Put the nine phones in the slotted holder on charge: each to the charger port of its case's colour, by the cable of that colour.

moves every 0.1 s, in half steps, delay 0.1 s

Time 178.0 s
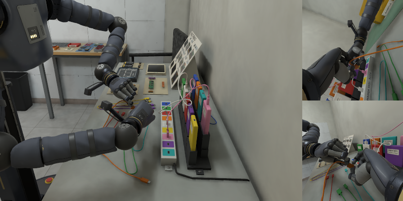C526 R487600440473548584573453550006t516532606i518562608m506545563r490543556l478542551e410587361 L485597441568565466486557581000t517462607i519447609m506455563r490459557l478458551e459541549

R523486455t499488501i498513499m500499505r500498504l500498504 L541500527500498502500
R530480443t498484507i497519507m500499506l500499503 L555498534498484514500
R530478439498500498500t498482514i498517512m500500506r500499506l501498505 L559496536497468526500e506476504
R528476437486496492500t499486512m500500506r500499505l500500503 L559496532495458536500e516472491
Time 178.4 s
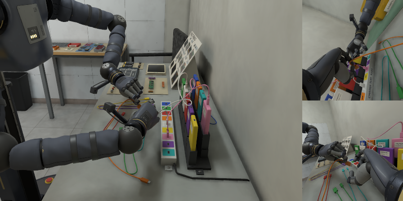C526 R492597430474548584573453550029t514517610i515579613m506544568r490541560l478541554e413583356 L494597447565570471476556579000t517462607i519447609m506455563r490457556l478458551e458538552

R524474439470494487500t500492506i500505505m500499505r500500504l500500503 L553498528495452542500e521470481
R514472440455490479500l501500502 L551496526495448544500
R500474440447488476500t500499501m500500502r500500502 L547496526495448544500
R484476442443488474500t501500500 L545500527495448544500
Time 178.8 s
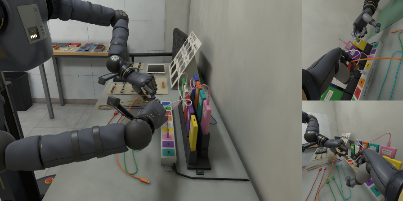C526 R496593416476570567565459565044t514507620i515587621m506543573r490541564l478540558e418573345 L505597454549587488435545562000t517462607i519447609m506455563r490457556l478458551e462532548

R474478449441488474500t501500500l500500501 L547502526495448544500e523470471
R466480451441488474500r500500501l500499501 L547508526496448546500e523470469
R462482453443488476500 L547516526495450544500e519482469
R461484455449490478500 L539526523495454540500e515492471
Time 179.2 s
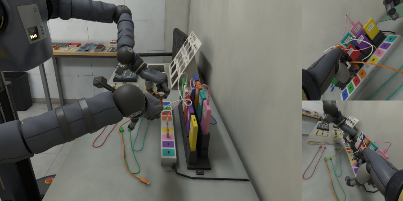C526 R491589404488595530552481583044t515507620i515587621m506544574r490540566l478539559e416561332 L514599460520598498407520530000t517462607i519447609m506455563r490457556l478458551e467527542

R463486459459490481500 L531534519497460534500
R469490465472492487500 L520540513499470526500
R477494475482496493500 L508542506499482516500
R488498486490498498500 L502532502498492508500
